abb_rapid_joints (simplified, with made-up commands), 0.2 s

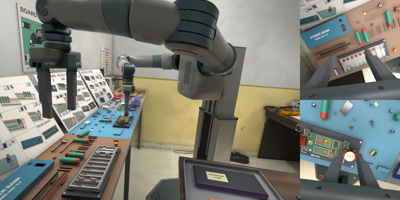R joints 87 35 -99 130 -99 84 102, 443 -119 52, 0 0 -100, -10 -99 0, 34. L joints 100 49 -93 81 -85 95 4, 676 393 205, 0 0 -100, -47 -88 0, 76. Torso joints 715. Base. Camera 533 894 352, -22 -95 -21, -97 21 7
T_ROB_R: MoveAbsJ [86.8,34.6,-98.8,129.8,-99.1,83.5,101.6], v10, fine, tool0;
T_ROB_R: g_MoveTo 34.4;
T_ROB_L: MoveAbsJ [99.9,49.2,-92.9,81.3,-84.6,95.4,3.9], v10, fine, tool0;
T_ROB_L: g_MoveTo 76.5;
Set_torso [715.3];
Set_base [0.0,0.0,0.0];

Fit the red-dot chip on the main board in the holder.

T_ROB_R: MoveAbsJ [91.4,37.6,-97.9,130.6,-93.9,83.9,89.9], v150, fine, tool0;
T_ROB_L: MoveAbsJ [97.0,46.7,-93.4,83.5,-85.7,92.2,8.5], v200, fine, tool0;
T_ROB_L: g_MoveTo 48.5;
Set_torso [711.8];
Set_base [0.2,0.0,0.0];
